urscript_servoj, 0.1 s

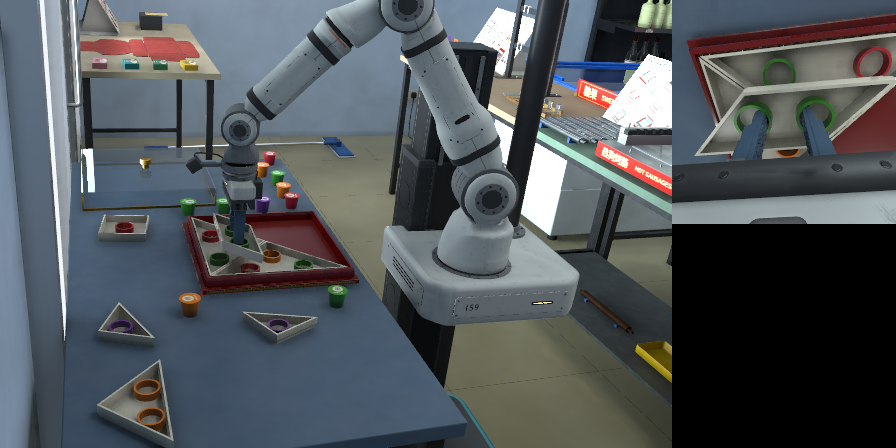R joints 102 26 112 0 43 -13, -38 -476 859, 0 0 -100, -100 -2 0, 36. Torso joints 415. Base. Camera 1274 -683 1478, -87 27 -40, 26 96 9
servoj([1.7729, 0.4491, 1.9499, -0.0005, 0.7421, -0.2208])
rq_move(172)
set_torso([0.415])
set_base([0.000, 0.000, 0.0000])

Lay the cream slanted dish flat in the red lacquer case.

servoj([1.8151, 0.3553, 2.1200, -0.0066, 0.6743, -0.2674])
rq_move(195)
set_base([0.000, 0.000, -0.0001])
